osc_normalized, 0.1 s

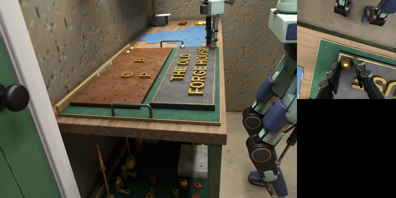R 341 -40 905, 0 0 -100, -51 86 0, 31. Base. Camera 318 1087 1202, 26 -85 -46, -96 -25 -9

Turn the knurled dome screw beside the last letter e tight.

[0.000, 0.000, 0.000, 0.000, 0.000, 0.334, 0.55, 0.000, 0.000, 0.000]
